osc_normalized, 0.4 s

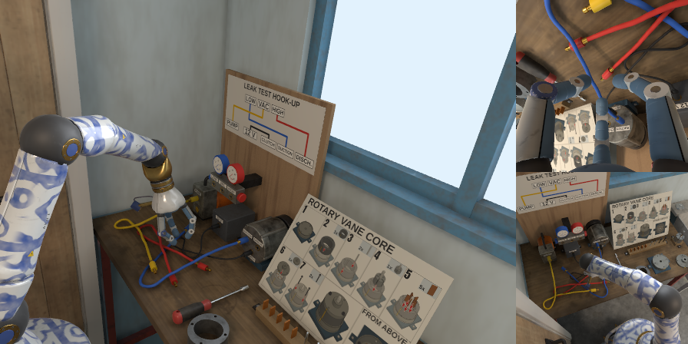R 524 62 919, 15 -26 -95, 97 24 8, 33, tips 0 -24 147, 21 12 147, -21 12 147. Base. Camera -35 -638 1536, 72 56 -41, 65 -75 10

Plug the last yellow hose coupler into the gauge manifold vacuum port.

[-0.240, 0.211, -0.140, 0.025, -0.019, -0.740, 0.54, 0.000, 0.000, 0.000, 0.000, 0.000, 0.000, 0.000, 0.000, 0.000, 0.000, 0.000, 0.000]
